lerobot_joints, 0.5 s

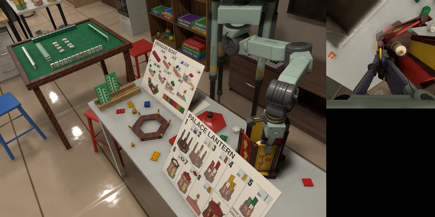R joints -55 102 84 69 80 99 62, 807 206 166, 0 0 -100, -98 -22 0, 3. Torso joints 600. Base. Camera 1457 141 891, -68 -34 -65, -36 93 -11
{"j1.pos": -55.1, "j2.pos": 102.1, "j3.pos": 84.4, "j4.pos": 69.3, "j5.pos": 80.4, "j6.pos": 99.1, "j7.pos": 61.6, "grip.pos": 3, "t1.pos": 600.2, "forward.pos": 0.0, "left.pos": 0.0, "turn_left.pos": 0.0}

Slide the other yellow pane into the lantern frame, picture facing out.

{"j1.pos": -55.2, "j2.pos": 101.8, "j3.pos": 84.6, "j4.pos": 69.6, "j5.pos": 80.6, "j6.pos": 98.8, "j7.pos": 61.5, "grip.pos": 11, "t1.pos": 600.2, "forward.pos": 0.0, "left.pos": 0.0, "turn_left.pos": 0.0}
